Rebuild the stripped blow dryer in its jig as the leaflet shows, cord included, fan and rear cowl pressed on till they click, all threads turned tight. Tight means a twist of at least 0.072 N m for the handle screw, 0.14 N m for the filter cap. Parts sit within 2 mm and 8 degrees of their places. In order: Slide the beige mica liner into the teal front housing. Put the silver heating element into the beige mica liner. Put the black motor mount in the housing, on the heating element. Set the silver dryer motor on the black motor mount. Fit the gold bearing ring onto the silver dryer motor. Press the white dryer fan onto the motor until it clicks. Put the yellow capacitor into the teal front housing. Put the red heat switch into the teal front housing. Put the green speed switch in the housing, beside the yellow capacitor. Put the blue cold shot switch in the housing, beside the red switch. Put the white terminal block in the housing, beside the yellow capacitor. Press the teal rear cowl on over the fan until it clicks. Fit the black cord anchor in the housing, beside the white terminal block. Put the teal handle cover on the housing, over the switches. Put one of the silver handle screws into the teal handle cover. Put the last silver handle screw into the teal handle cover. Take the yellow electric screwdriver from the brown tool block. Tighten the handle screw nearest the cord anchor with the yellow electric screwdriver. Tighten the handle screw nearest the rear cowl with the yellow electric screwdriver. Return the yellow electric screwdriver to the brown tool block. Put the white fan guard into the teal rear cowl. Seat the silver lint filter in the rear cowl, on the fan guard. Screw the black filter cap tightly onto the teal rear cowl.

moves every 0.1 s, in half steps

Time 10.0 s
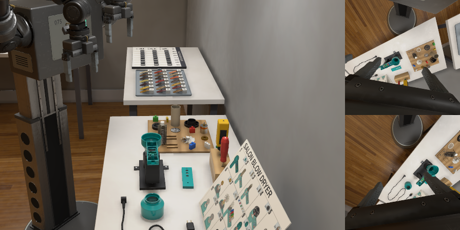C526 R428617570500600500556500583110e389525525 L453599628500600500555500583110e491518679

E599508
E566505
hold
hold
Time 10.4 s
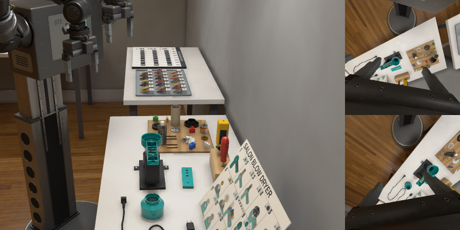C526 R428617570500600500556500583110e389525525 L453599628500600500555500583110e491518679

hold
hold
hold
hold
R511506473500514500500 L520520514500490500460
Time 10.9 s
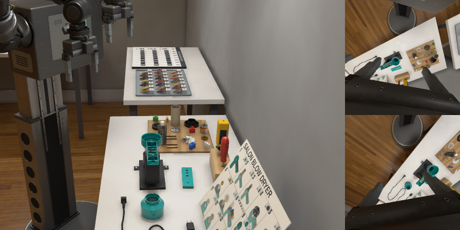C526 R428617570500600500556500583110e389525525 L454599628500600500555500583110e491518679

R523514445500530500500 L540544528500478500460
R533520427500540500500 L559564541500468500460
R538522423500542500500 L571574545500464500463
R538522421500542500500 L574578548500462500500
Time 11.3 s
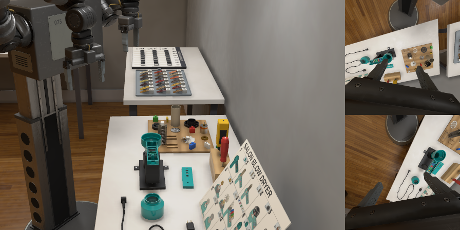C526 R434621556500600501576500565110e387530520 L465612636500600500536500593069e500526685

R534520422500542500500e494524479 L571578551500462500500e553560547
R532518423498542501500 L568578552500460500500e548562551
R532518423497540499500 L566578553500460500500e542560553
R532520423497540499500 L564578556500460500500e531550557
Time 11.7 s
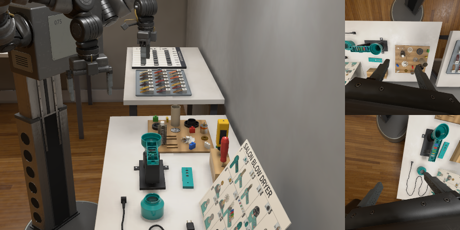C526 R441625540500600500591500542110e387535516 L479628646499600500510500600067e510538694

R533520420500542500500 L565578557499460498500e528550560
R534520422500542500500 L561580559499460498500e527562563
R534520422500542500500 L558580562500460500500
R534520424497542499500 L555580565502460499500
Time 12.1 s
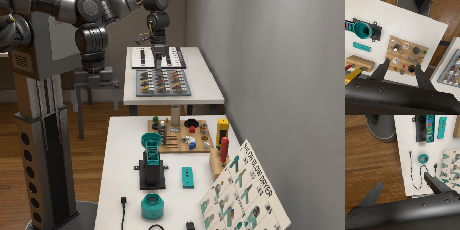C526 R447629525500600501599500514110e389540513 L491643658499600500483500598067e516551707

R534520424497542499500 L551580567500460500500
R534520422497542499500 L548580570499460498500
R534520422500540500500 L544580571499460498500
R534520422500540500500 L540580575501460497500e492564579
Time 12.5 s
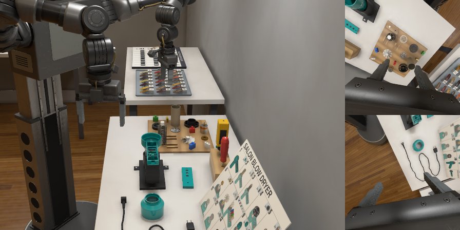C526 R454633510500600501599500486110e394546512 L500660671500600500456500590067e518566723

R534520422498542501500 L538580576502460499500e486564579
R534518422497542499500 L536578576500460500500e476566583
R534520422497542499500 L534580577500460500500
R534520422499540498500 L535582579499460498500
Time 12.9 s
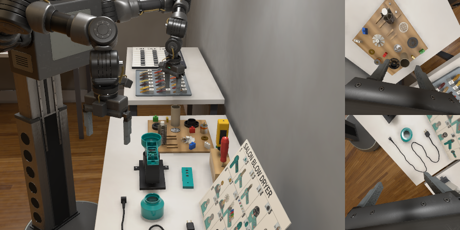C526 R461637494500600500591500459110e402552513 L507675686499600500434500575067e514579739

R533520427500540500500 L533578573499462498500
R527524439500532500500 L523570551500474500500
R521528457497522499500 L511558526500486500500
R511522477497512499500 L505536507
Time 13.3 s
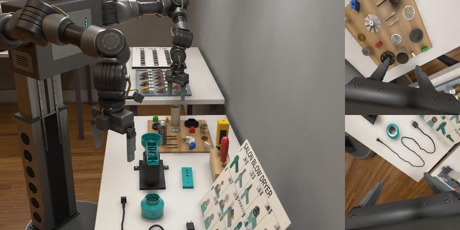C526 R466642484500600500581500441110e413561517 L511689696499600500423500563067e509587747

R502510489 L500516500
L497504499
L497502499
hold
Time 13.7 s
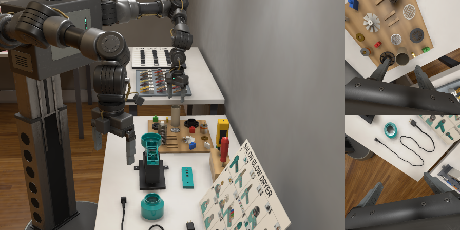C526 R466642483500600500580500440110e414562518 L511690695500600500423500563067e510588747

hold
hold
hold
hold
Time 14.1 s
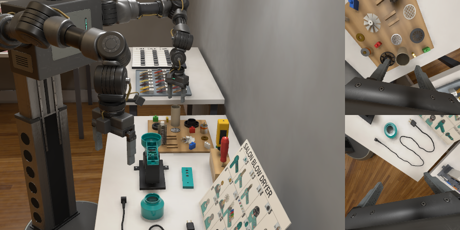C526 R466642483500600500580500440110e414562518 L511690695500600500423500563067e510588747

hold
L500522500500500500497e500518500
L499546498e502536495
L497558499
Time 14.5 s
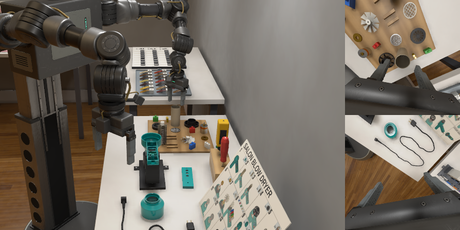C526 R466642483500600500580500440110e414562518 L511696695500600500422500563064e510592746

L497552499499500498497
L499532498499502498497
L498516501
L500506500500500500497
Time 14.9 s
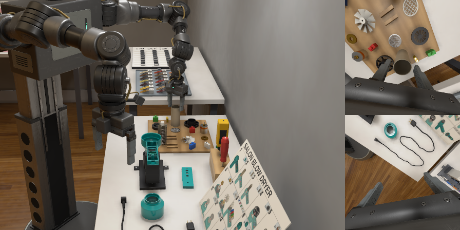C526 R466642483500600500580500440110e414562518 L511702695500600500423500564058e511596745

hold
L500500500500500500497
hold
L500498500500500500497
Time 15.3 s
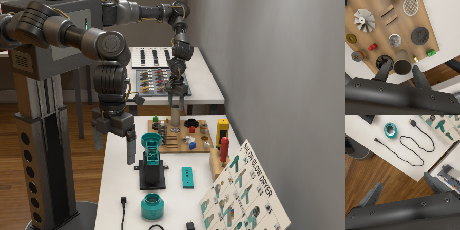C526 R466642483500600500580500440110e414562518 L511702695500600500423500564052e511596744

hold
L500500500500500500497
L500500500
L500500500500500500497
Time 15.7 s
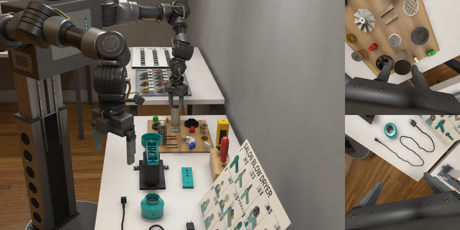C526 R466642483500600500580500440110e414562518 L511702695500600500423500564046e511596744

hold
L500500500500500500497
hold
L500500500500500500497
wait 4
L499468496
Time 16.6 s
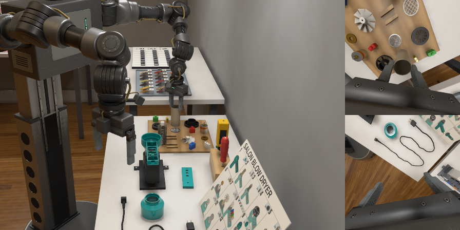C526 R466642483500600500580500440110e414562518 L511702695500600500423500564045e511596744

L497432492
L494402479
L487396464
Re500498500 L482402438e526450455
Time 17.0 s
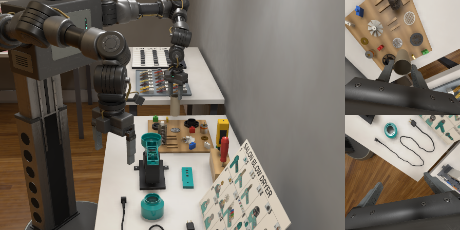C526 R466642483500600500580500440110e414562518 L509683690500600499423501564045e510589745

L479416418e539450425
L475438401503498501500e548458396
L471456389e547464375
L469470384500498500500e539456361
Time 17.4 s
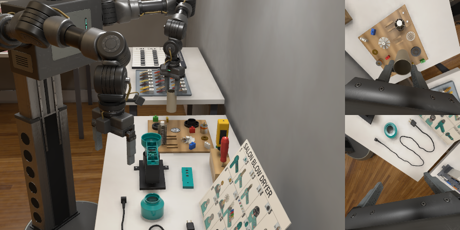C526 R466642483500600500580500440110e414562518 L505672670500600500422500563045e519581727

L469476384e528456358
L470478385500498500500e517466364
L469480384e508476368
L469480384e499480373
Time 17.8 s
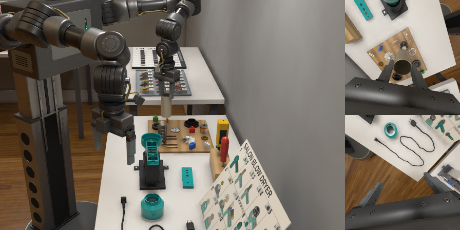C526 R466642483500600500580500440110e414562518 L499668648500600501421500562045e523574700

L469480384498498501500e491482380
L469480384
L468480382
L468480382
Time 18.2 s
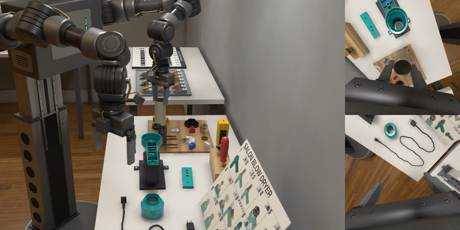C526 R466642483500600500580500440110e414562518 L493664624500600500421500561045e520571676

L470480385500498500500e462480393
L469478384e452464394
L471482389e447468400
L478500414e457490422
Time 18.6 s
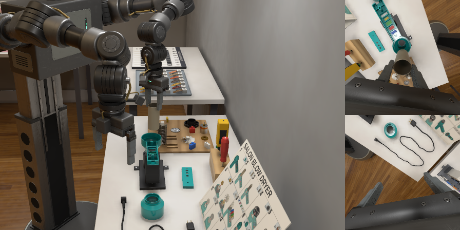C526 R466642483500600500580500440110e414562518 L487660602500600501420500560045e511566655

L486520450e477514453
L495522480
L501514496
L503506501
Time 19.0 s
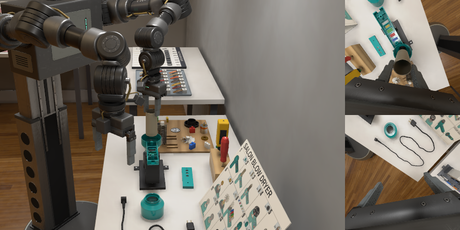C526 R466642483500600500580500440110e414562518 L486664598500600500420500561045e508568648

hold
hold
hold
L500500500
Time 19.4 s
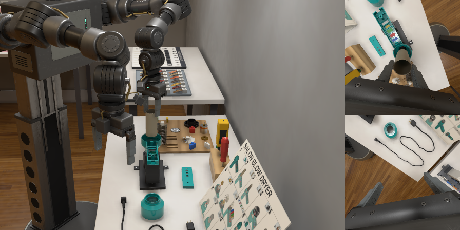C526 R466642483500600500580500440110e414562518 L486664598500600500420500561045e508568648

hold
hold
L498532501
L498562501497498499500
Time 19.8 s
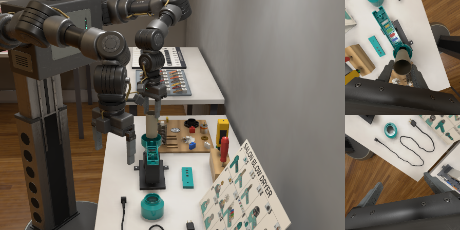C526 R466642483500600500580500440110e414562518 L486668598500600500420500560045e508569648

L498582501
L501578502
L500556500
L501530502
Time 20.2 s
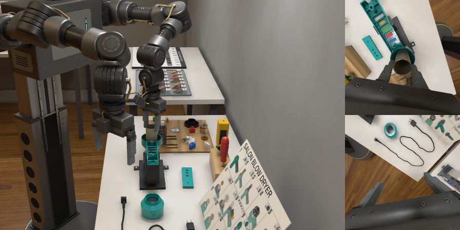C526 R466642483500600500580500440110e414562518 L486681598500600499420501560045e509580646

L500512500
L498510501
hold
hold
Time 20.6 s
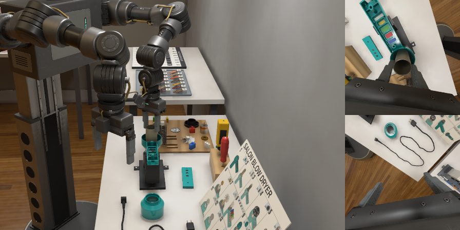C526 R466642483500600500580500440110e414562518 L486681598501600499420501560045e509581646

hold
hold
hold
L501506502501500502506
L501504502
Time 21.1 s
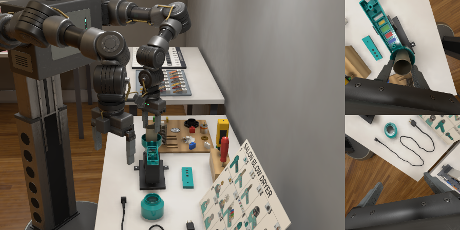C526 R466642483500600500580500440110e414562518 L486682598500600499420501560051e509581646

L501502502
L500494500
L498482501
L497470499502500499500
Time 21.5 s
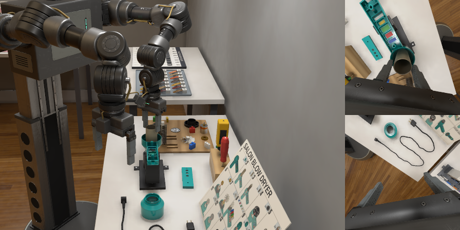C526 R466642483500600500580500440110e414562518 L486680598500600499420501560051e509581646

L497474499
L500484500
hold
hold
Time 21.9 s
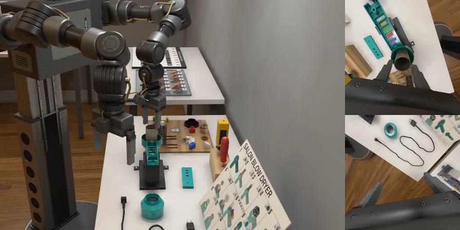C526 R466642483500600500580500440110e414562518 L486677598500600500420500560051e508578646

hold
L500500500500500500496
hold
hold
L498500501500500500496
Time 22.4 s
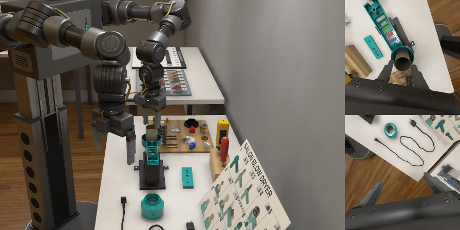C526 R466642483500600500580500440110e414562518 L486677598500600500420500560047e508578646

hold
L500500500500502500496
L500500500
L500500500500500500496
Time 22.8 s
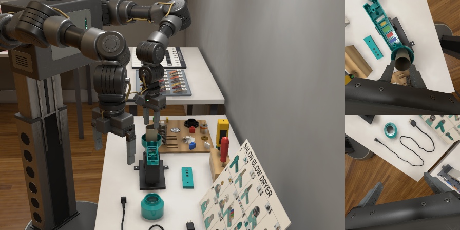C526 R466642483500600500580500440110e414562518 L486677598500600500420500560039e508578646

hold
L500500500500500500497
hold
hold
